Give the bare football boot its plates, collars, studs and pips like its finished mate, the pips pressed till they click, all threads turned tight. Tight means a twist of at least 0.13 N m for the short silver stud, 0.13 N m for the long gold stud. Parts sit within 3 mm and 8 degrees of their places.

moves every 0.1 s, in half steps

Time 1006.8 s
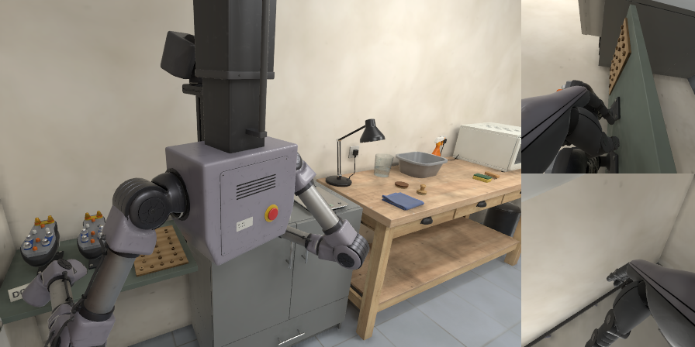C520 R526607543553432550415459534096t515488623i526605624m505606625r484606622l460602603e577636450 L336690473445565553448523418011t515472625i522436625m505456574r489460566l473462559e406649372

L455540513510502535500
L468534508505500525500
L478526505501498518500
L487520505500498509500
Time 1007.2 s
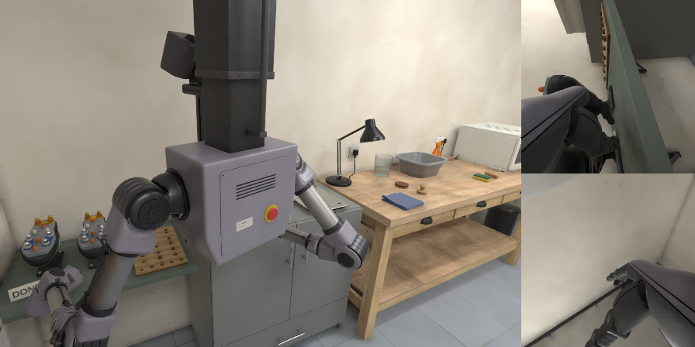C520 R526607543553432550415459534096t515488623i526605624m505606625r484606622l460602603e577636450 L329696475435553555445517418011t515472625i522436625m505456574r489460566l473462559e405651378

L495510503
hold
hold
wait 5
L503500501
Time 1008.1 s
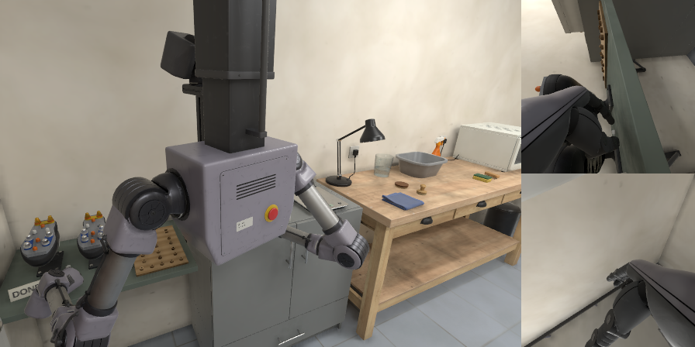C520 R526607543553432550415459534096t515488623i526605624m505606625r484606622l460602603e577636450 L329697475435553555445517418011t515472625i522436625m505456574r489460566l473462559e405651379

hold
hold
hold
L491502512
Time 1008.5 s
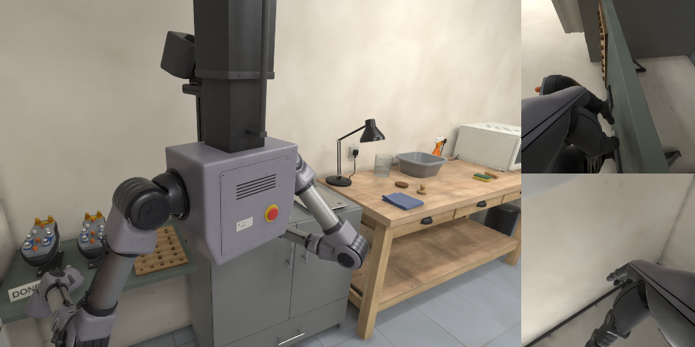C520 R526607543553432550415459534096t515488623i526605624m505606625r484606622l460602603e577636450 L329697475435553555445517418011t515472625i522436625m505456574r489460566l473462559e405651379

L482506526
L475506541
L471506550
L469506556
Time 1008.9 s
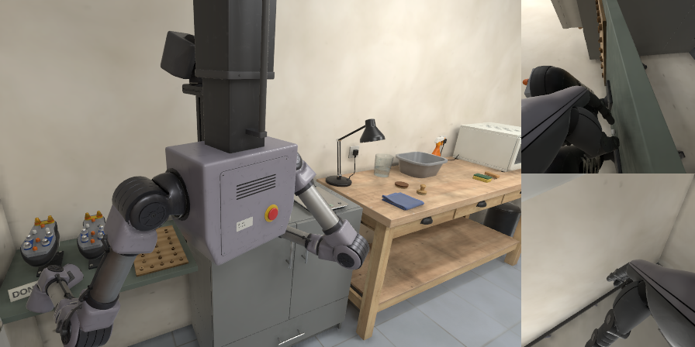C520 R526607543553432550415459534096t515488623i526605624m505606625r484606622l460602603e577636450 L324698483435552555445517418011t515472625i522436625m505456574r489460566l473462559e402651389

L470506558
L472504557
L474504553
L479502546
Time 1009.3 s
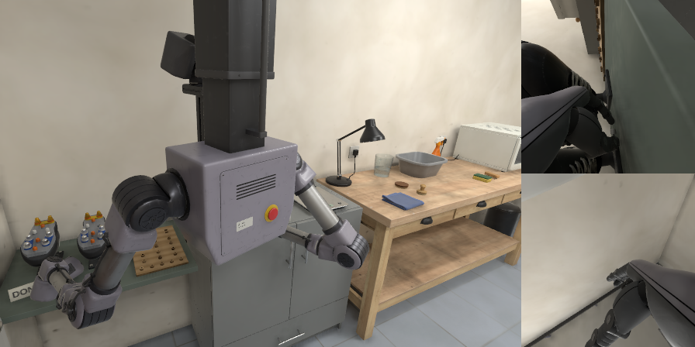C520 R526607543553432550415459534096t515488623i526605624m505606625r484606622l460602603e577636450 L318699495435552555445517419011t515472625i522436625m505456574r489460566l473462559e396649404

L484500534
L491500521
L493500513
L497502506
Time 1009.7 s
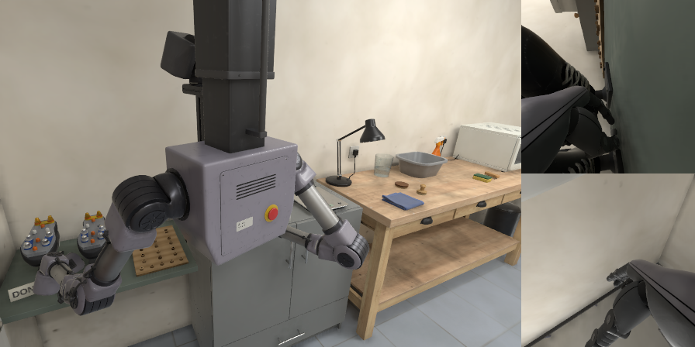C520 R526607543553432550415459534096t515488623i526605624m505606625r484606622l460602603e577636450 L316699500435553555445517418011t515472625i522436625m505456574r489460566l473462559e394647411

hold
hold
hold
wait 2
L495500507
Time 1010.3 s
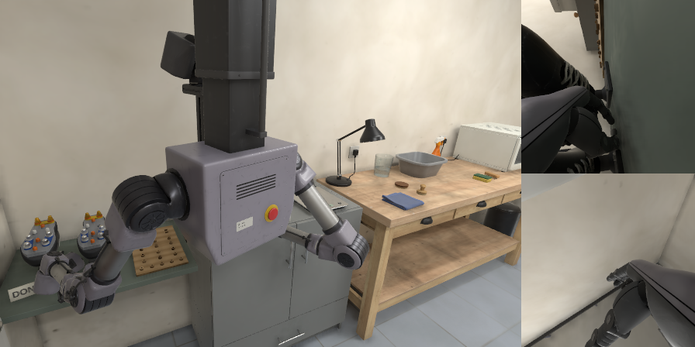C520 R526607543553432550415459534096t515488623i526605624m505606625r484606622l460602603e577636450 L316699501435553555445517418011t515472625i522436625m505456574r489460566l473462559e394647412

L492500514
L490500519
L490502519
L490502515
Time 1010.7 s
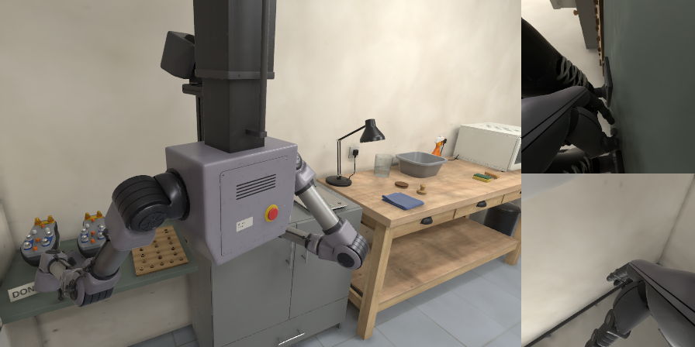C520 R526607543553432550415459534096t515488623i526605624m505606625r484606622l460602603e577636450 L314700504435552555445517418011t515472625i522436625m505456574r489460566l473462559e391644416

L492500511
L495500507
L497502506
hold
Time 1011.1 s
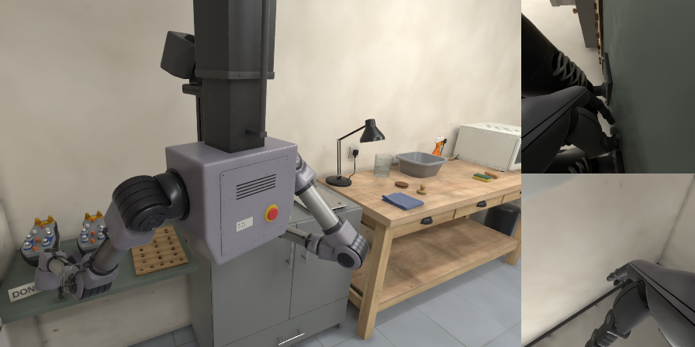C520 R526607543553432550415459534096t515488623i526605624m505606625r484606622l460602603e577636450 L312700506435553555445517418011t515472625i522436625m505456574r489460566l473462559e389642419

hold
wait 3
Lt500497499i500501500
Lt500494499i500504500
L499502498t500494500
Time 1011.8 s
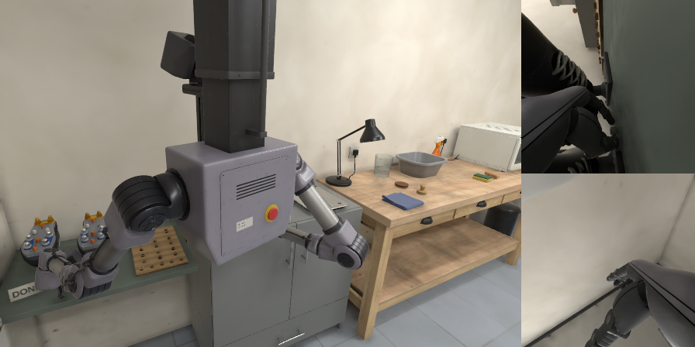C520 R526607543553432550415459534096t515488623i526605624m505606625r484606622l460602603e577636450 L312700506435553555445517418007t515469624i522437625m505456574r489460566l473462559e389642419

Li500504500
Lt500497500i499504500
Lt500495500i499505500
Lt500499499i500502499
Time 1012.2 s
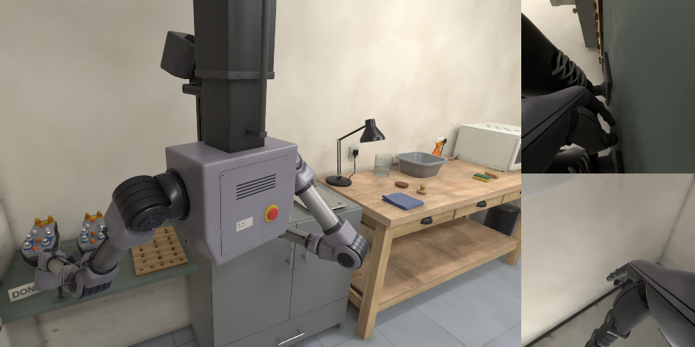C520 R526607543553432550415459534096t515488623i526605624m505606625r484606622l460602603e577636450 L312700506435552555445517418002t515465625i522440626m505456574r489460566l473462559e389641419

Lt501495498i500505498m500500499r500500498l500500499
Lt501495498i499506498m500500497r500500497l500500497
Lt501494499r500500497
Lt501497499i500504498m500500497r500500497l500500498
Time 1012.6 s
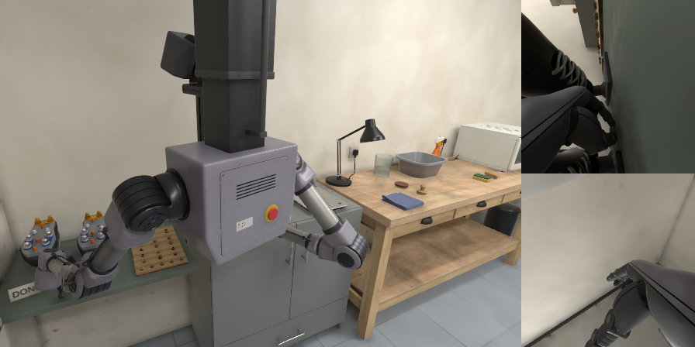C520 R526607543553432550415459534096t515488623i526605624m505606625r484606622l460602603e577636450 L312700506435553555445517418001t515464624i522441626m505456571r489460563l473462557e389641419

Lm500500497l500499498
Li500505498r500499498
hold
L502498499
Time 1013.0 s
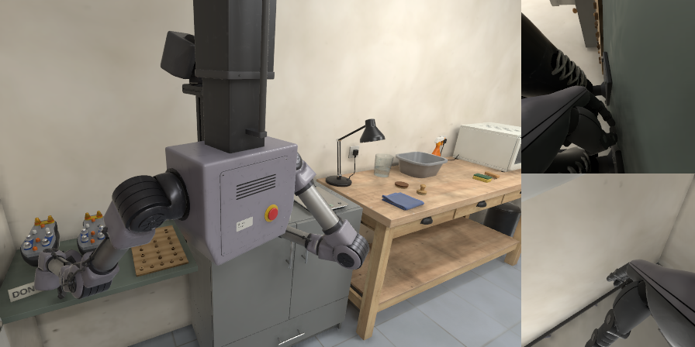C520 R526607543553432550415459534096t515488623i526605624m505606625r484606622l460602603e577636450 L312700506435553555445517418001t515464624i522441625m505456568r489459561l473461555e389641419

L503496496
L506496490
L511496478
L520498462
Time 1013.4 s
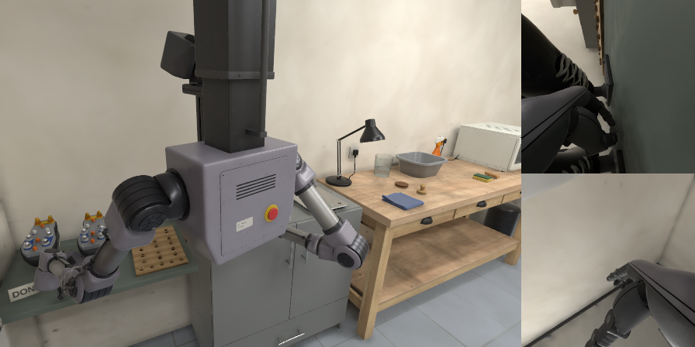C520 R526607543553432550415459534096t515488623i526605624m505606625r484606622l460602603e577636450 L313699504435553555445517418001t515465624i522441625m505456568r488459561l473461555e391644416

L527498449
L528496443495502498500
L526494444490506494500
L524494448487516493500
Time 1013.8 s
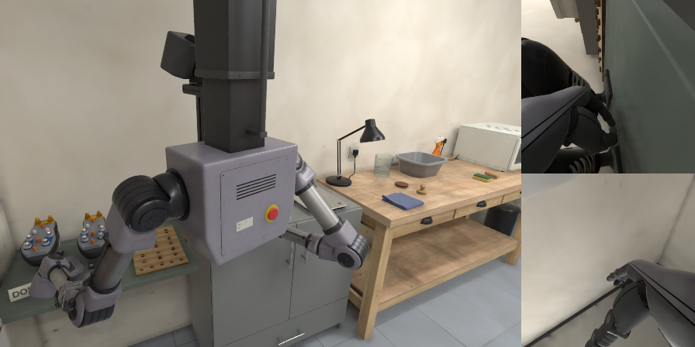C520 R526607543553432550415459534096t515488623i526605624m505606625r484606622l460602603e577636450 L319699494436555554444515418001t515465624i522441625m505456568r488459561l473461555e397650402

L521496452485526494500
L518494458485530494500
L516496466486532496500
L514496472486532496500t501495499
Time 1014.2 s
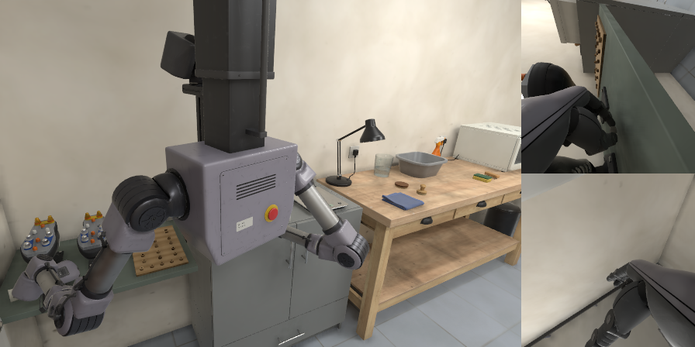C520 R526607543553432550415459534096t515488623i526605624m505606625r484606622l460602603e577636450 L324698483451564559428509431001t515465624i522441625m505456568r488459561l473461555e393647395

L513496477486532496500m500500499r500500499l500500499
L510496481486532499500t501494499
L507498484486532499500i500505499m500500498
L509498488487532501500
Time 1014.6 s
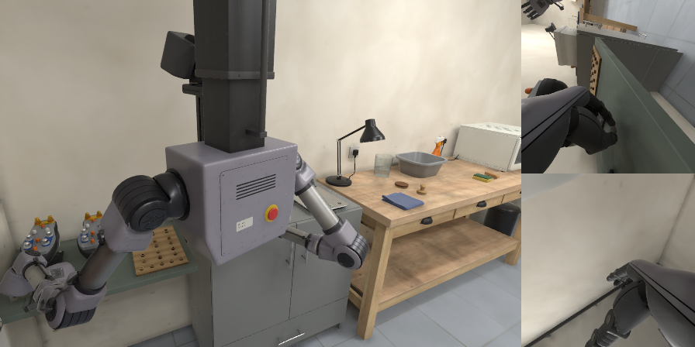C520 R526607543553432550415459534096t515488623i526605624m505606625r484606622l460602603e577636450 L327698479466571562414504449000t515464624i522441625m505456567r488459560l473461554e388644398

L510498490487532501500
L513498491487532501500t501496499
L512498493487532501500
L513498495488532502500
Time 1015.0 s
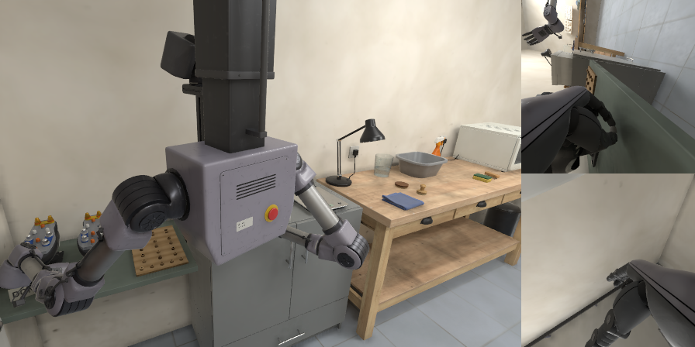C520 R526607543553432550415459534096t515488623i526605624m505606625r484606622l460602603e577636450 L330697476480576561405499470000t515464624i522441626m505456566r488459560l473461554e384641405

L511498496489530504500r500499499
L510502497490524503500l500500499
L506504499492518502500t501497499i500504499
L503506501m500500501r500501501l500500501
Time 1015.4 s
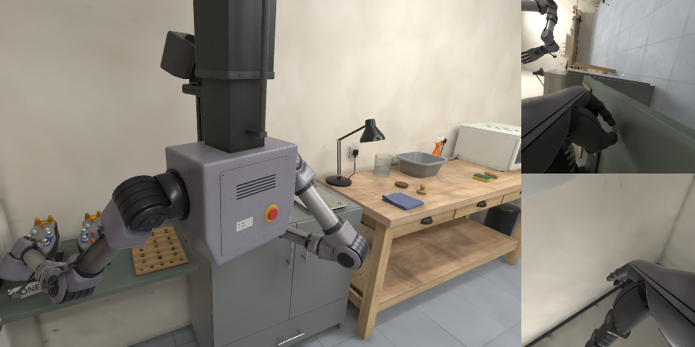C520 R526607543553432550415459534096t515488623i526605624m505606625r484606622l460602603e577636450 L333698476489580559401495488001t515464624i522441626m505456566r488458559l473461553e382638412

L500508500498502501500l500500501
L499508498
L500506500
hold
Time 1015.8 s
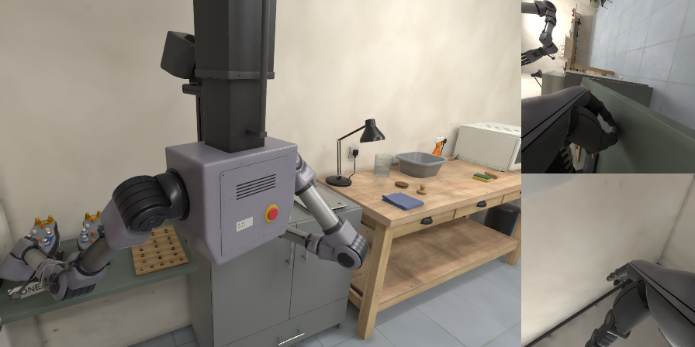C520 R526607543553432550415459534096t515488623i526605624m505606625r484606622l460602603e577636450 L333699476490580559401495489001t515465624i521441626m505456567r488459560l473461554e382637413

L500504500
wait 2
Lt501495498i500505498
Lt501494498i500506498
Lr500499499
Lm500500499l500500499
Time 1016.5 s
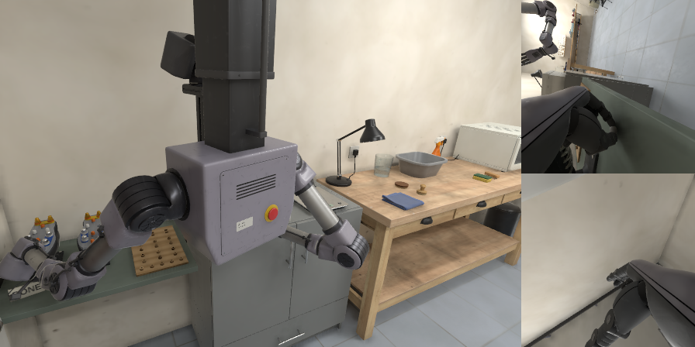C520 R526607543553432550415459534096t515488623i526605624m505606625r484606622l460602603e577636450 L333699476490580559401495489000t515464624i521441625m505456567r488459560l473461554e382637413

hold
L500506500
L500508500
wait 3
L500504500t501497499i500503499
L500502500t501500500i500500501
